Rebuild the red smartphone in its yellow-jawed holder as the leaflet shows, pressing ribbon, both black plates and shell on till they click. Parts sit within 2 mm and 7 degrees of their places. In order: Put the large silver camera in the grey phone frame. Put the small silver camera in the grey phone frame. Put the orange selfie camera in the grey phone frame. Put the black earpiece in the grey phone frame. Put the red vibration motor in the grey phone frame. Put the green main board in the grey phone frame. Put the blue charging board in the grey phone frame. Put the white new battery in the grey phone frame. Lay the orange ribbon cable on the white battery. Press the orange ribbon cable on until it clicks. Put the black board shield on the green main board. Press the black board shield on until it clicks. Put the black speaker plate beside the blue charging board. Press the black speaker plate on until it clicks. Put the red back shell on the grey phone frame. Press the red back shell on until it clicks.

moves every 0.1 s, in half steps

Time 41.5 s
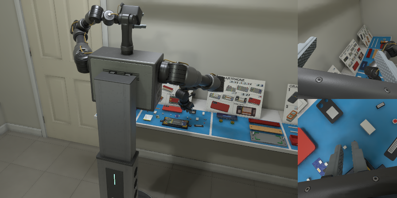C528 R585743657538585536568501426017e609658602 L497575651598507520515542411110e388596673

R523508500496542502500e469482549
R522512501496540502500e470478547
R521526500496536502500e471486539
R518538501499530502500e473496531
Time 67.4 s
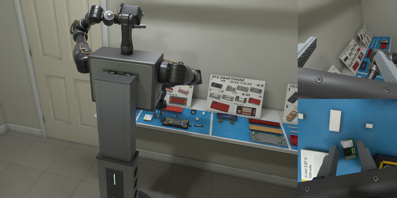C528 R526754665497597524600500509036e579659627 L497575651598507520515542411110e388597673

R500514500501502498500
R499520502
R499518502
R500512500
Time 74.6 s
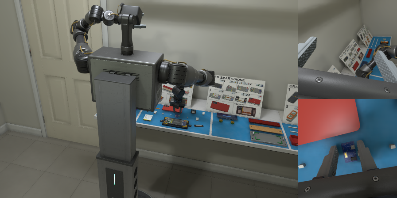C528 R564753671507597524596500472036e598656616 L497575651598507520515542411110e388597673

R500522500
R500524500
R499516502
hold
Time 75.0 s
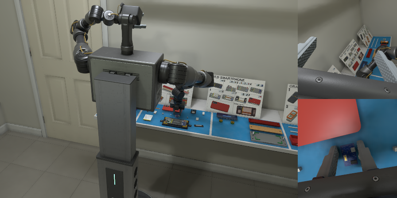C528 R564757671507597523596500471036e596658616 L497575651598507520515542411110e388597673

hold
hold
R500502500499500502487
hold
hold
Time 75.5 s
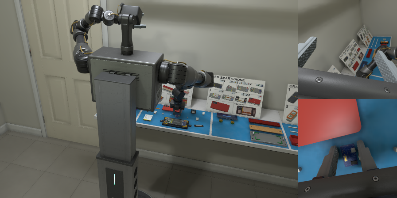C528 R564758671507597523596500471035e596658616 L497575651598507520515542411110e388597673

R498502499
R497498501
R498482499
R500460496500500500496e512472503
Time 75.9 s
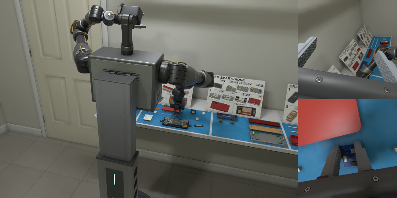C528 R564756671506597523596500472027e597658616 L497575651598507520515542411110e388597673

R507442476
R514438452
R521458424
R526478407500498500500
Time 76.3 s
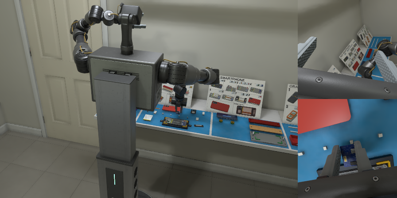C528 R566746663507597524596500472027e605651612 L497575651598507520515542411110e388597673

R529496399
R527502402500498500500
R521514415500498500500
R516522433
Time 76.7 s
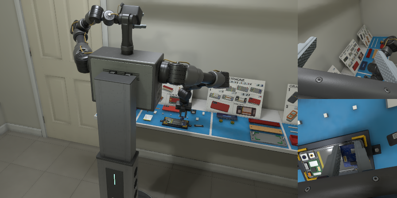C528 R572746643507597524596500473027e616651598 L497575651598507520515542411110e388597673

R510530459
R506530482
R502520497500498500500
R500508500
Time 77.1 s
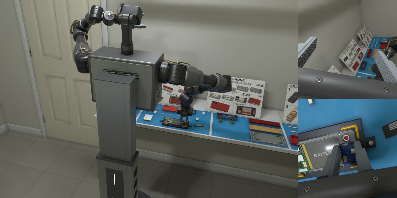C528 R573751638506597524596500474027e617654593 L497575651598507520515542411110e388596673

hold
hold
hold
R500506500e496498507
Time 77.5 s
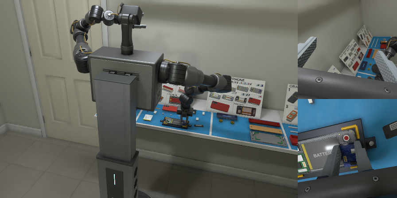C528 R573751638506597524597500474027e617654593 L497575651598507520515542411110e388596673

R499514502500498500500
hold
hold
R500500500
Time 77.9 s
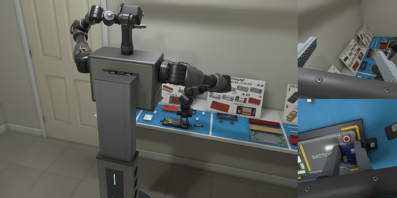C528 R573753638506597524597500475027e617654594 L497575651598507520515542411110e388596673

hold
hold
R500500500500500500510
R500500500500500500505
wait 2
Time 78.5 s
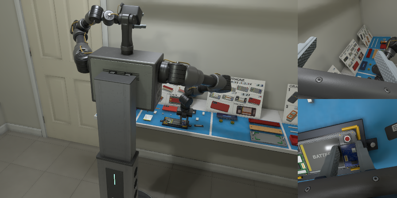C528 R573753638506597524597500475031e617654594 L497575651598507520515542411110e388596673

R503494499
R505480499
R505476499
hold
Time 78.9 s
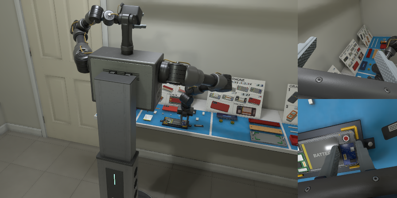C528 R574750638506597524597500475032e618653593 L497575651598507520515542411110e388596673

hold
hold
R495480501500496500540
R486462504500492500540
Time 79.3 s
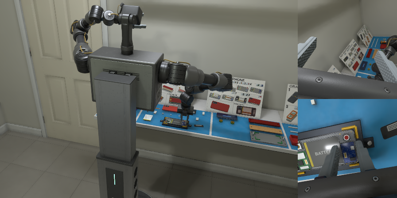C528 R573747638506597524597500477036e618652594 L497575651598507520515542411110e388597673

R467458509503480499540
R450472515505468499540
R440486516505462499528
R437494517507460500500
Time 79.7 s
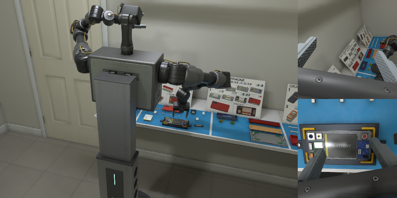C528 R563742641501596528600500498085e616650598 L497575651598507520515542411110e388596673

R439498518507460500500
R437500517506458501500
R437500517506458501500
R437500517507460504500e485506519
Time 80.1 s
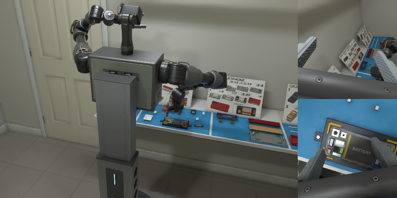C528 R551742644491595531596500527085e612652602 L497575651598507520515542411110e388596673

R438498515507460504500
R438498515507460504500
R438500515507460504500
R438500515507460504500
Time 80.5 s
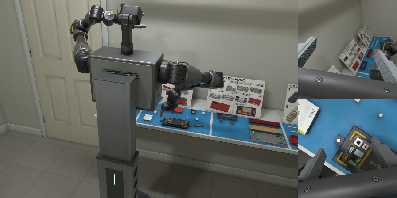C528 R538742647480593532585500553085e609654606 L497575651598507520515542411110e388596673

R438498515507458504500
R437498517506458506500
R440498516504460505500
R438498515504460505500
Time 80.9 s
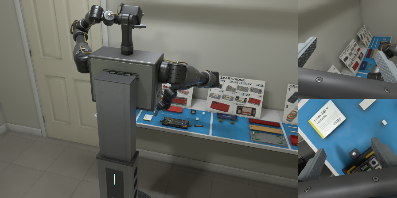C528 R526742650469591528566500575085e603655611 L497575651598507520515542411110e388596673

R441498514504460505500
R441500514503460506500
R439502513503460506500
R441506514503460506500e459500534
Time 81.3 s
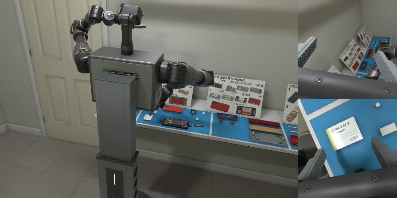C528 R514742653458589519543500590085e597656617 L497575651598507520515542411110e388596673

R447518511503464506500e460506530
R457532510503472506500
R475540504501484503500
R492536502
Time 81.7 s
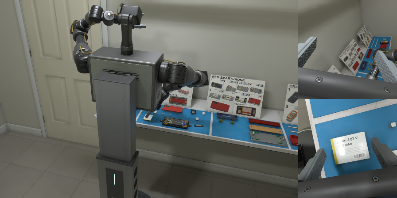C528 R506749655453587513526500596085e589659621 L497575651598507520515542411110e388597673

R500522500500498500500
hold
hold
hold
R500508500
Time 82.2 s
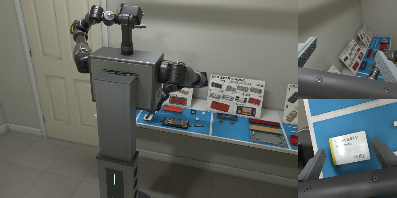C528 R506751655453587512526500597085e588661621 L497575651598507520515542411110e388597673

R502518501
R500520500
R502514501
R500508500
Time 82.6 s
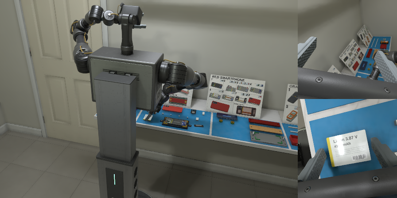C528 R506754655453587512526500597085e587663621 L497575651598507520515542411110e388597673

hold
hold
hold
R500498500500500500487
hold
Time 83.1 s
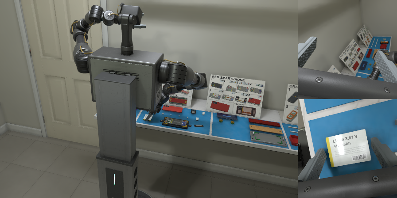C528 R506754655453587512526500597085e587663621 L497575651598507520515542411110e388597673

hold
hold
R501488498500500500495
R501466498500502500500
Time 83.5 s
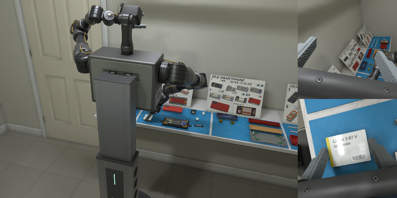C528 R506754655453587512526500597075e587662621 L497575651598507520515542411110e388597673

R511450497500510500500
R526446494500524500500
R541456489500534500500
R546474488502538501500
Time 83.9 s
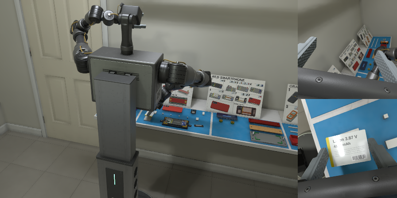C528 R511744654455587519540500592075e595658618 L497575651598507520515542411110e388597673

R549490487500540500500
R547498486500542500500
R546500488500542500500
R546500488500542500500
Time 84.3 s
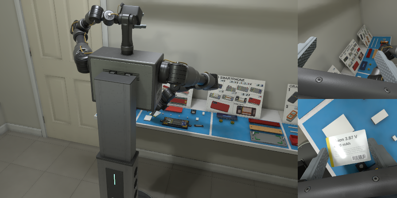C528 R521743651463587531564500577075e603659610 L497575651598507520515542411110e388597673

R549500487500542500500
R550500485500542500500
R550500485500542500500e523502469
R549500487500540500500e520498474
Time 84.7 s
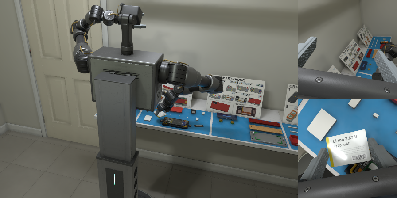C528 R531743649473587541584500554075e608660602 L497575651598507520515542411110e388597673

R549500487500540500500
R547500486500540500500
R550500485501542498500
R548500484501542498500
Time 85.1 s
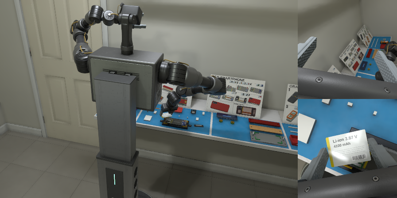C528 R541743646486587547596500529075e612661597 L497575651598507520515542411110e388597673

R550500485500542500500
R549500487500542500500
R550502485498542499500
R548506484498542499500
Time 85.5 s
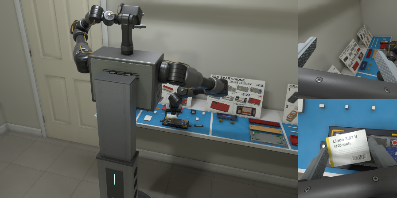C528 R551743643500587549600500499075e613661594 L497575651598507520515542411110e388597673

R546512485500538500500
R542522487501534498500
R534532490501526498500
R517536494500514500500e498512492
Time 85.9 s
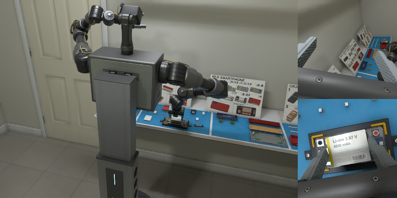C528 R559747640512587548597500476075e613664592 L497575651598507520515542411110e388596673

R506530497e499506495
R500514500500500500500e498504499
Re499504497
hold
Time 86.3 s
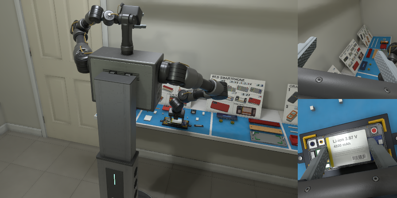C528 R560751640513587547596500474075e613665592 L497575651598507520515542411110e388597673

hold
R499506502
R499512502
R499510502
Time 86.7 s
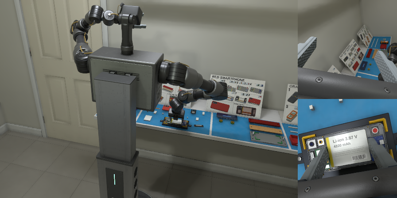C528 R560752640513587547596500474075e613665592 L497575651598507520515542411110e388597673

hold
hold
hold
R500500500500500500510
R500500500500500500506
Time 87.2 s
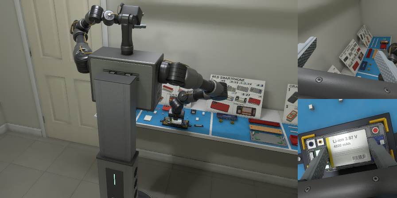C528 R560752641513587547596500474075e613666591 L497575651598507520515542411110e388597673

hold
hold
R501492498
R504480498
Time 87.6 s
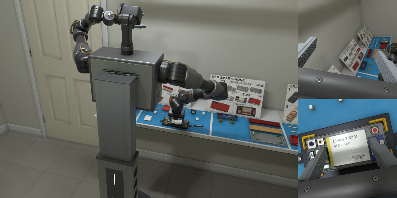C528 R560751640513587547596500474081e613665591 L497575651598507520515542411110e388597673

R505476499
R503484499
hold
hold
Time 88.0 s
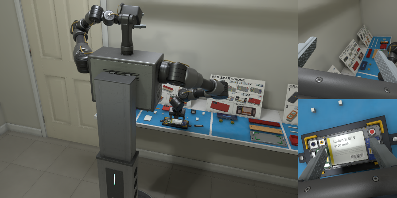C528 R561749640513587547596500474081e613664591 L497575651598507520515542411110e388597673

hold
R494482506500500500526
R488466516
R471466541
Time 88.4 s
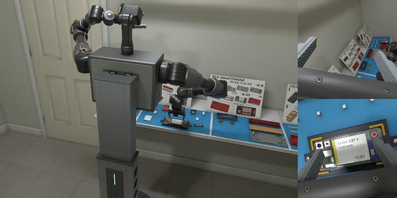C528 R559745642512587547597500474100e612663594 L497574651598507520515542411110e388597673

R455478566
R441488586501500498500
R437496588
R437500588503500499500
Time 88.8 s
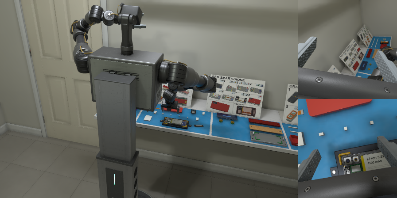C528 R547743659513587548597500474107e600664610 L497575651598507520515542411110e388596673

R438500587e428498565
R437498588
R437496588503500499500
R436498590
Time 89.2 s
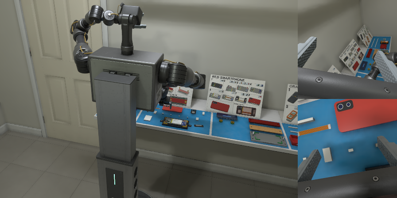C528 R535743677513586549597500474107e585663622 L497575651598507520515542411110e388596673

R436500590
R437504588503500499500
R441512581
R455530562
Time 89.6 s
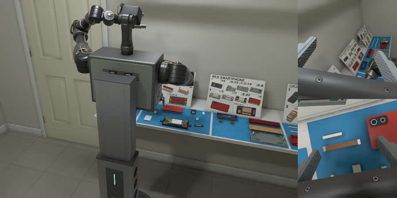C528 R522744694514586549596500474107e568663630 L497575651598507520515542411110e388596673

R471546541
R488548521
R498540508
R503522499
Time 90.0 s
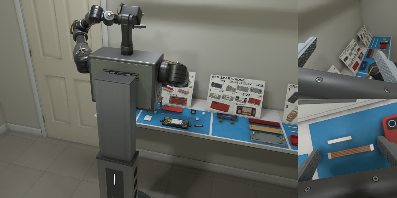C528 R520753698514586550596500474107e559666631 L497575651598507520515542411110e388596673

hold
hold
hold
R500510500
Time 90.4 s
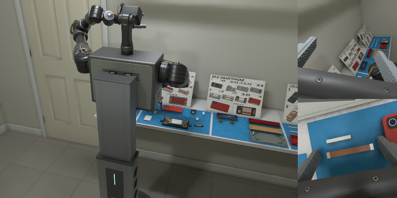C528 R520753698514586550597500474107e559666631 L497575651598507520515542411110e388597673

R502518501
R500520500
R500514500
hold
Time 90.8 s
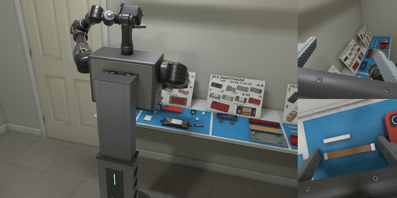C528 R520757698514586550596500474107e558668630 L497575651598507520515542411110e388597673

hold
R500502500
hold
hold
R500502500500500500488
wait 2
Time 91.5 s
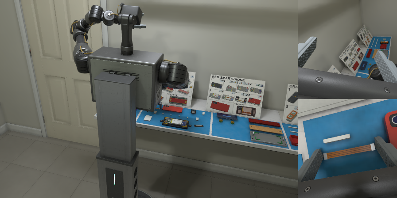C528 R520757698514585550596500474097e558668630 L497575651598507520515542411110e388597673

R500502500500500500496
R500490500
R500468500
R508444491
